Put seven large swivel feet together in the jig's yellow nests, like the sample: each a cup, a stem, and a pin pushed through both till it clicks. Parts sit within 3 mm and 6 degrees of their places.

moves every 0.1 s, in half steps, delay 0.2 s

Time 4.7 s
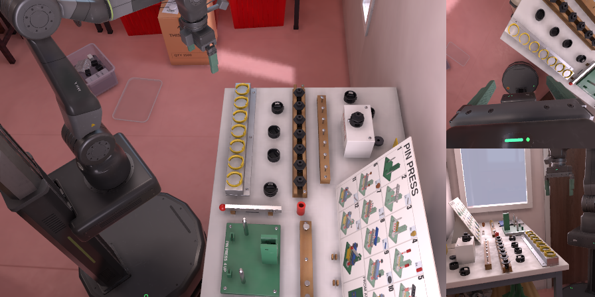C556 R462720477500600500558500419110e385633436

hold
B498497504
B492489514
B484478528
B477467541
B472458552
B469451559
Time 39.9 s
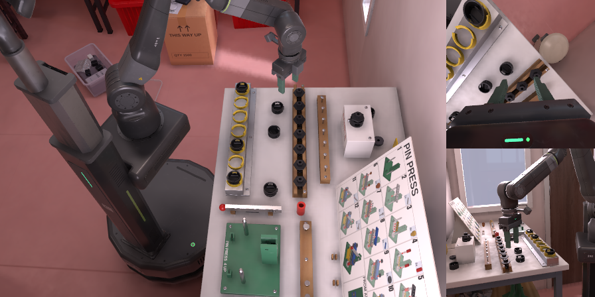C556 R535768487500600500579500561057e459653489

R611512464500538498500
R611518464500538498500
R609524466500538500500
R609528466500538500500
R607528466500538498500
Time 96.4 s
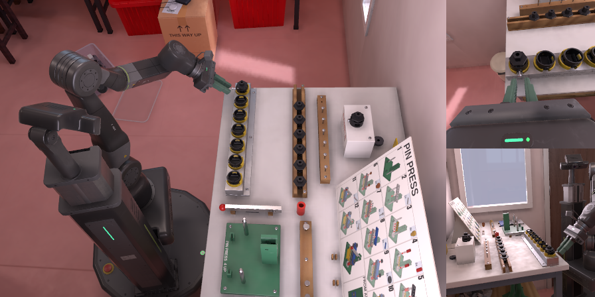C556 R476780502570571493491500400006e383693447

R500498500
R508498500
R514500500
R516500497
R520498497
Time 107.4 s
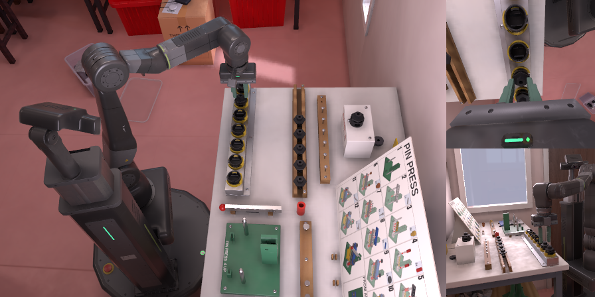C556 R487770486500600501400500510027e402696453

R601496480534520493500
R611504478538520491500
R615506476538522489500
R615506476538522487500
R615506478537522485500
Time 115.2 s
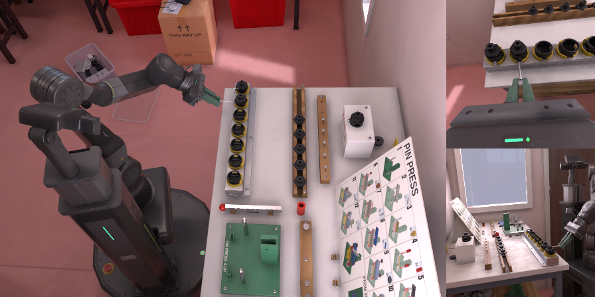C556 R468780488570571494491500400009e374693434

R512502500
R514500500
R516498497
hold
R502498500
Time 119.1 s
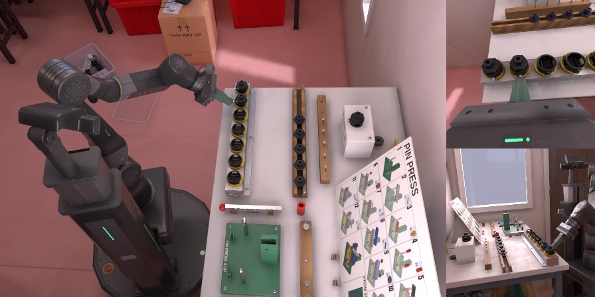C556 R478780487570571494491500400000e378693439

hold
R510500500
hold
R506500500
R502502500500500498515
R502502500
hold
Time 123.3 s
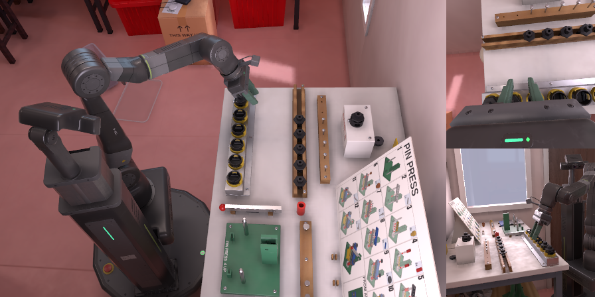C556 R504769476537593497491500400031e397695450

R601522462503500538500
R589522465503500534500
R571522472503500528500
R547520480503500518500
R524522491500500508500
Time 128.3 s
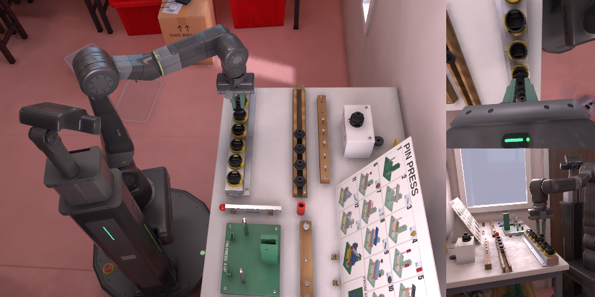C556 R484767471500600500400500509017e396694448

R500512498
R500524498
R498528500
R498522500
R498512500
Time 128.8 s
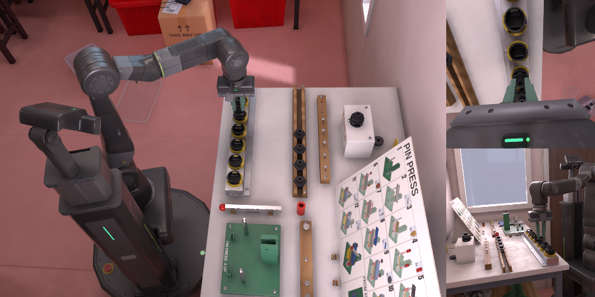C556 R484772471500600500400500509017e396695448

hold
R498500500
hold
R498500500498502500510
hold
R498500500500500500500
hold
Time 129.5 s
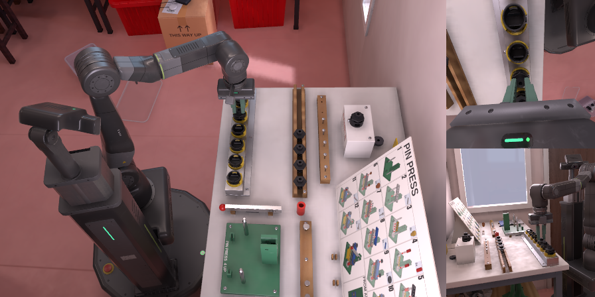C556 R484773471500600500401500510017e397695448

hold
hold
R498496500
R500482500
R508468500504502498496
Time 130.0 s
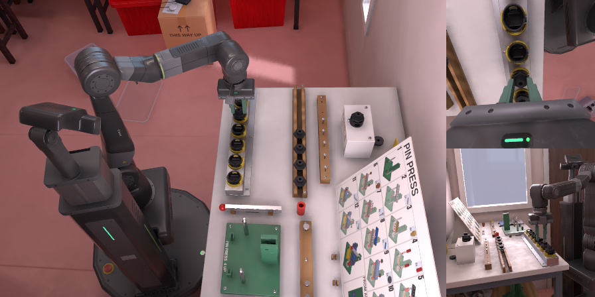C556 R484773471500600500400500510027e397695448

R536470495512506498500
R566480490522512497500
R594494487530518495500
R608500486536520493500
R616506486538522491500
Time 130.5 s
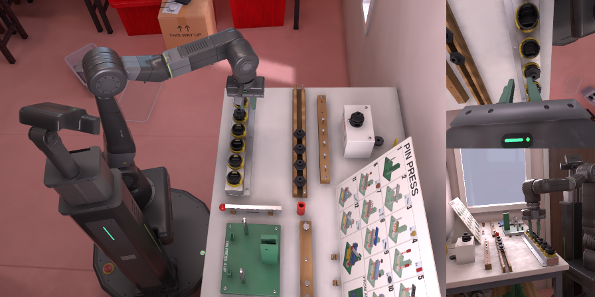C556 R498767470503599514402500518023e405696448

R616506484538522487500
R616506484537522485500
R616504484537522485500
R616506486537522483500
R612508486535522483500
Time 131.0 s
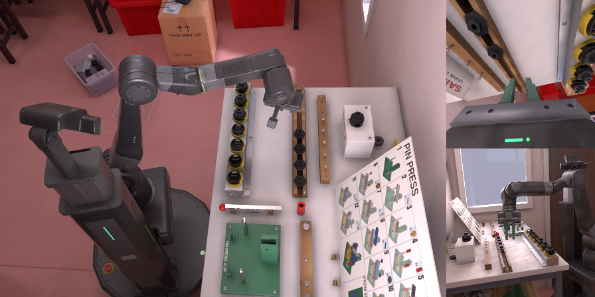C556 R529769466518587545407500537023e426704445

R594510489529518483500
R572514492522514485500
R542516497514510492500
R516518499
R502512502502502498500
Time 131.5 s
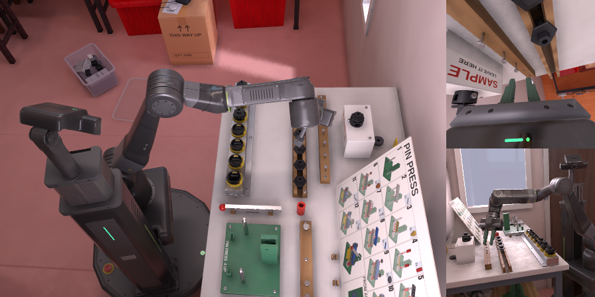C556 R552773463535572560414499550023e440712440

hold
hold
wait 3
R498498504
hold
hold
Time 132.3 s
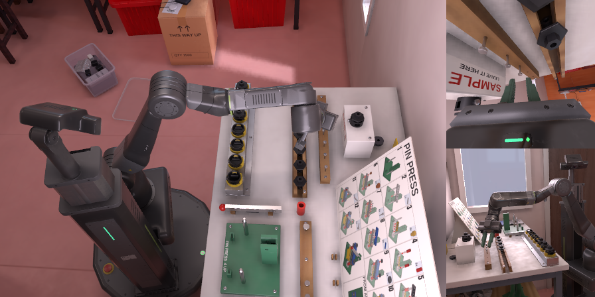C556 R552775463536571561414500551023e440712440

hold
R498508502
R496518500
R496516500
R498506500500498498478
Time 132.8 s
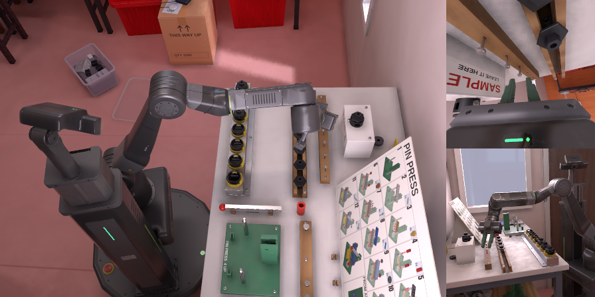C556 R552777463536571561414500551023e440712440

hold
R500500502500500500500
hold
hold
hold
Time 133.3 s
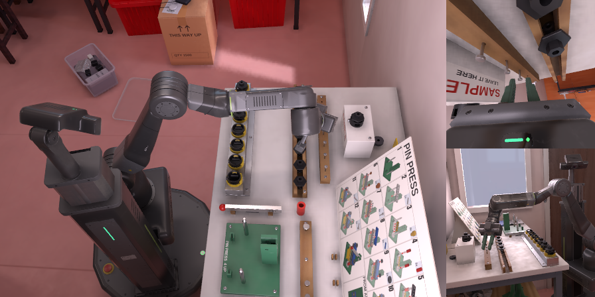C556 R552778463536571561414500550009e441713440

R498494500
R498478500
R496460500
R490454502496496502500
R484458505492490504500
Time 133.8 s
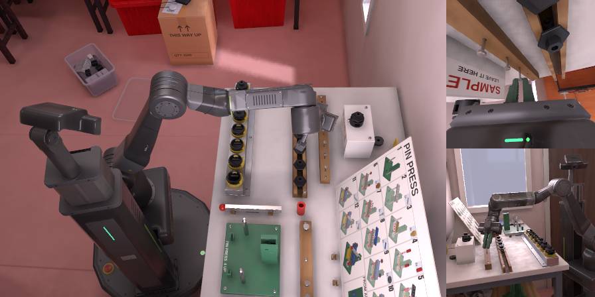C556 R552773463536571561414500551009e440712440

R470470507488482506500
R454482508480472509500
R436488508470460511500
R426494511464452511500
R420496511460448509500
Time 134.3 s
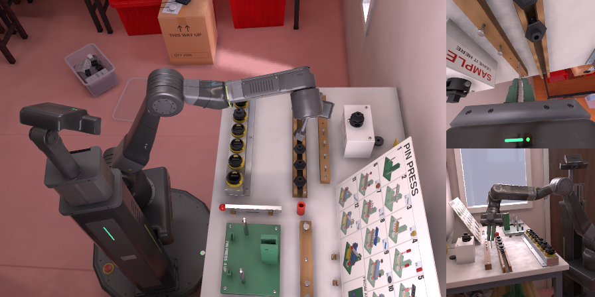C556 R543766464519582555405501531009e438711442

R418498511458448505500
R416496511458448501500
R416496513458448499500
R418498511458448493500
R418498511460446489500
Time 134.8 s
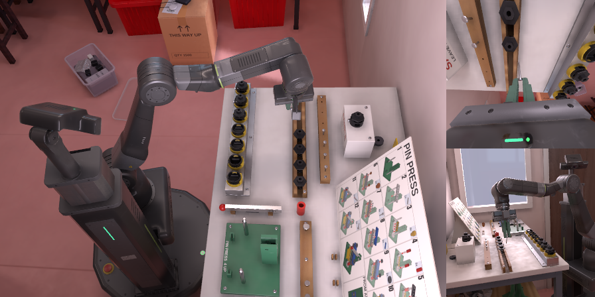C556 R521766467497597524401501484009e430706450

R418496511461446485500
R418496511463448483500
R418498511465450479500
R420498511467450475500
R420496511469448471500
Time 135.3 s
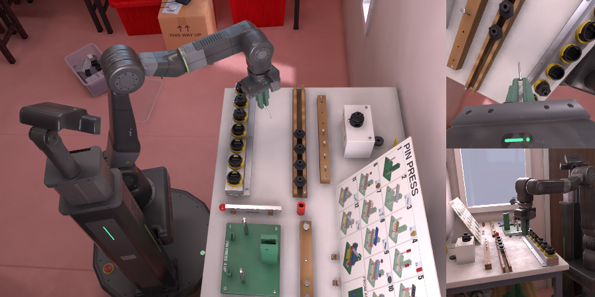C556 R500765469509599489421500439009e406697452

R420496511473448469500
R418496509477450469500
R418498509481450467500
R420500509485450465500
R424506511489450464500
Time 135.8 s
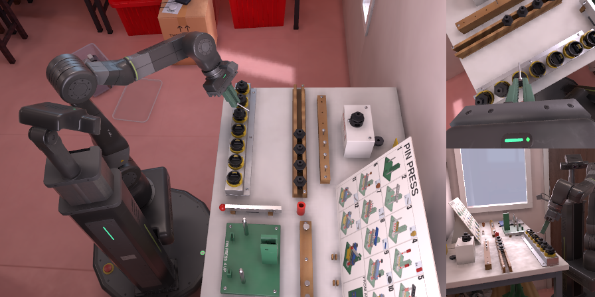C556 R479765472546586479458500409009e376693438

R436522508493458470500
R452538506495470478500
R476556503498484488500
R494564502500494496500
R508552500
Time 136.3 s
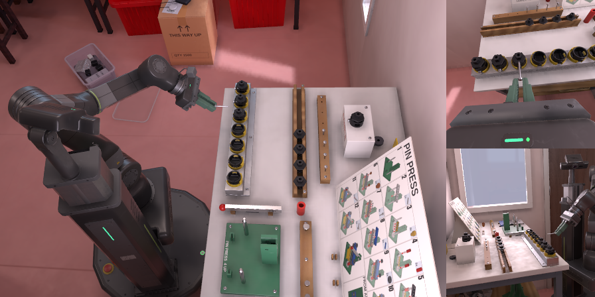C556 R464772473570571493490500401009e362696420

R512532500
R508516500
hold
hold
hold
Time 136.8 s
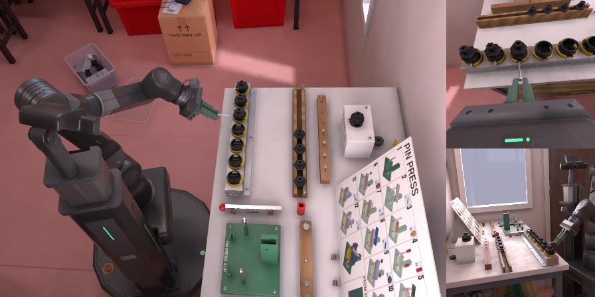C556 R466780473570571493490500400009e365695425

hold
hold
R500500498
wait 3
R504502502
R508502502500498500500
R510502500
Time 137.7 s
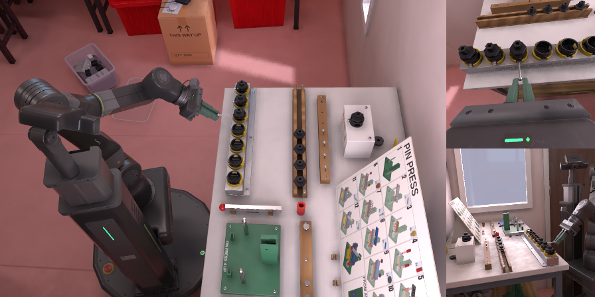C556 R466781473570571493490500400009e365695425

R512500498
R516500497500500498500
R516498499
R510500500
hold
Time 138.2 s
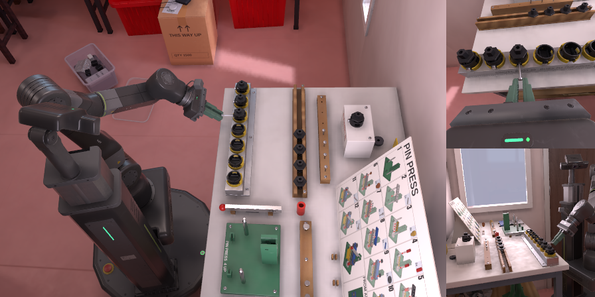C556 R470781473571570494491500400009e367694428

R500500500
hold
R502498500
R512498500
R524498497
R530498497
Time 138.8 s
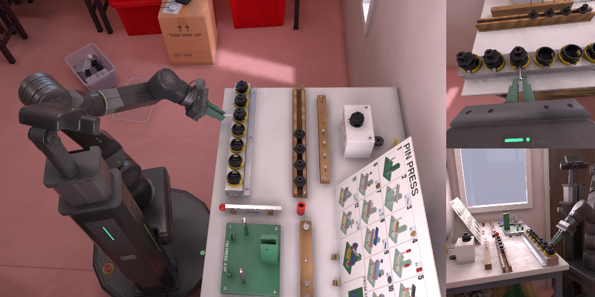C556 R471781472571570494491500400009e367694429

R528498497500500500510
R520498499500500500507
R512498500
R508498500500500498500
R500500500
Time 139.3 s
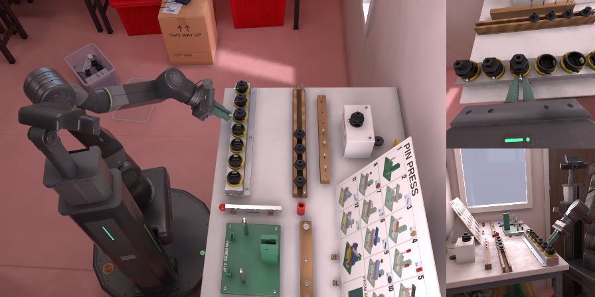C556 R477780472570571494491500400016e370693432

R486500502
R478498503
R482498503
R490500502
hold
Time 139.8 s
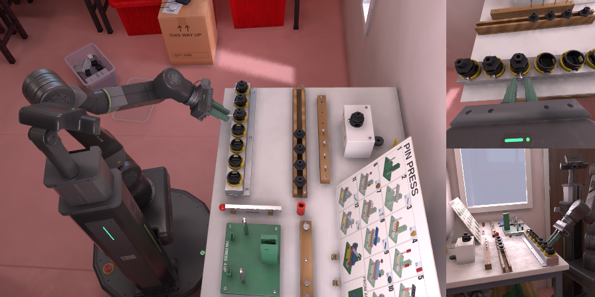C556 R474780472571571494491500400016e368694430

R498500500
R498500500500500500484
hold
hold
hold
hold
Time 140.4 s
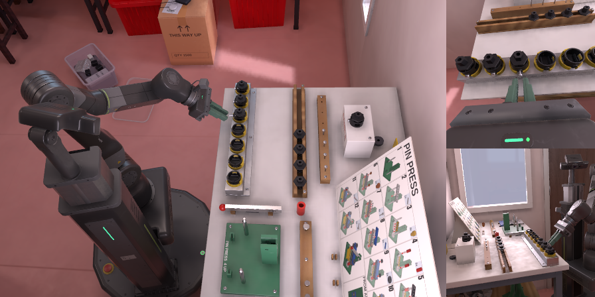C556 R473780472571571494491500400000e368694430

R508498500
R516500497
R518500497
R518498499
R518500499
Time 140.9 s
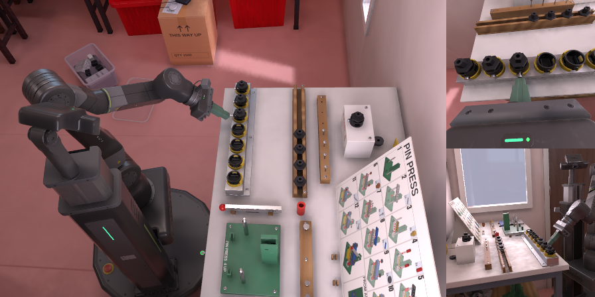C556 R475780472570571494491500400000e369694432

R516500499
hold
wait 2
R506500502
R502500502500500498515
R502502500
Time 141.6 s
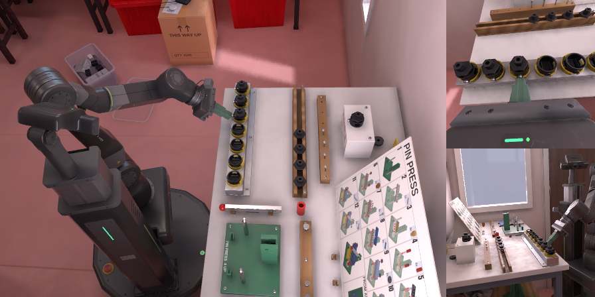C556 R476780472570571494491500400000e370693432

hold
hold
hold
hold
hold
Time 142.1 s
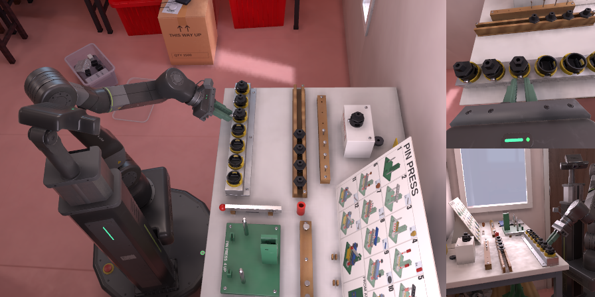C556 R477780472570571494491500400015e370693433

R500498500
R502498500500500500485
hold
hold
hold
hold
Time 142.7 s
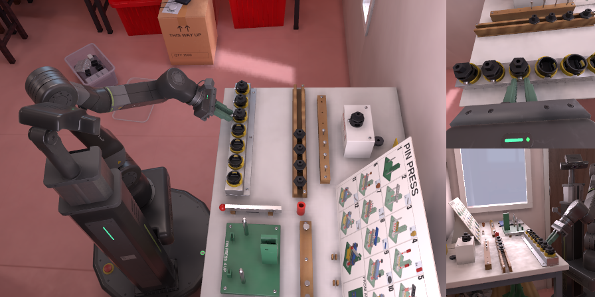C556 R477780472571571494491500400009e370693433

hold
hold
R496500502
R494500502
hold
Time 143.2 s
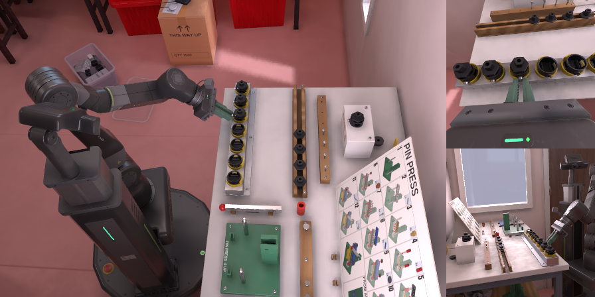C556 R477780472571571494491500400009e370693433

R496500500
hold
hold
R496500500500500500510
R496500500500500500507
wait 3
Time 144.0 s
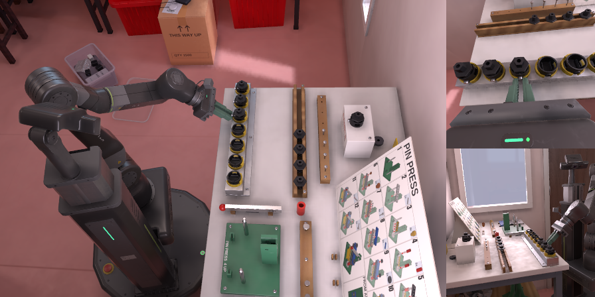C556 R477780472571570494491500400009e370693433

hold
R492494500
R480484503
R478462503
R488438500500500502500
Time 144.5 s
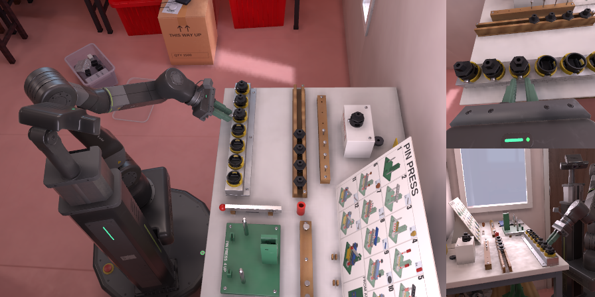C556 R475779472571570494491500400016e368694430

R510432496500500506515
R536446489500500514500
R563472478503500524500
R587496469503502534500
R603510464503500538500
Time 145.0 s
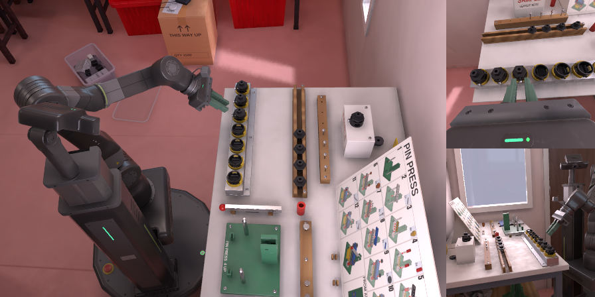C556 R478765470565575495491500400016e367694431

R607518462503500540500
R605520460503500540500
R605522462503500540500
R603522462503500540500
R601520462503500540500
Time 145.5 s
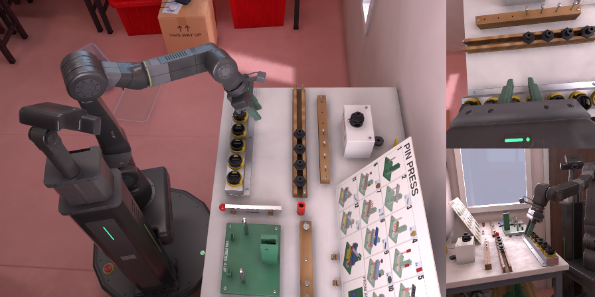C556 R506769461534594498491501400031e402696448

R591520467503500534500
R573522473501500526500
R545522482501500518500
R522522491
R506516498500500502500
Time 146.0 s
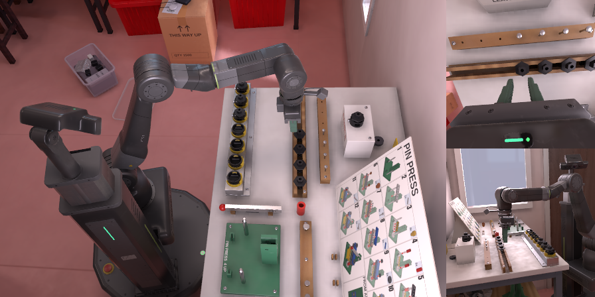C556 R531776452501600500491500400031e437711451

hold
hold
hold
hold
hold
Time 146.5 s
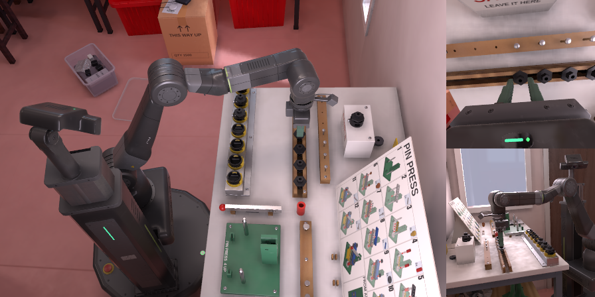C556 R532778452500600500491500400031e439712451

hold
R498498502
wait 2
R498498500
R498500500
R498510500
R498518500500502500500
R498516500
R498506500500500500469
hold
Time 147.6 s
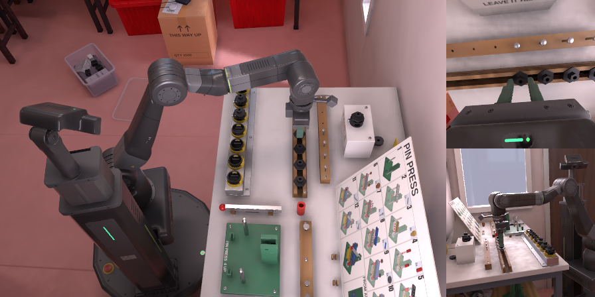C556 R532781452500600500490500400031e439712451

hold
hold
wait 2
R498496502
R498478502
R496460500500502500500
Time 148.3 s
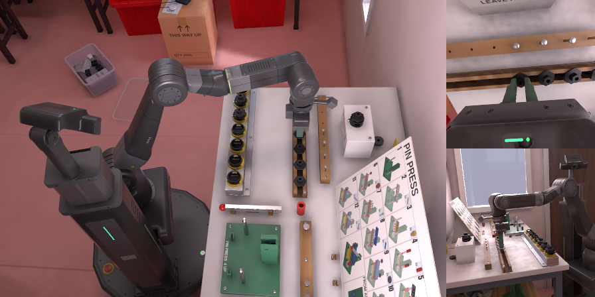C556 R532781452500600500491500400017e439712451

R488454500500508500500
R478460503500518500500
R460466505500536500500
R442472506500552500500
R430476508500562500500
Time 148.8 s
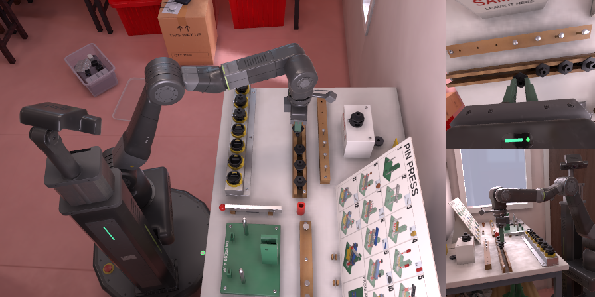C556 R528772452500600500481500402017e434709451

R424480509500568500500
R420482509500572500500
R420480509500572500500
R420480509500572502500
R422482509500572502500
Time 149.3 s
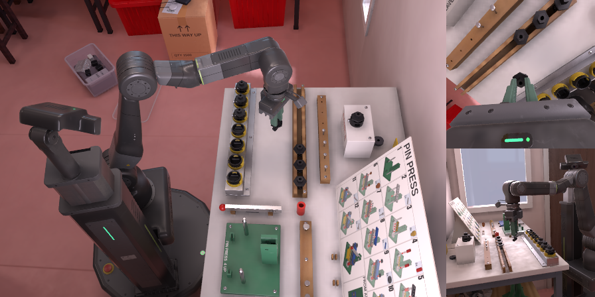C556 R509767454501600500428500431017e414699449

R422482509500572500500
R424486509500570500500
R432496506500562500500
R446510506500550500500
R466520503500530500500
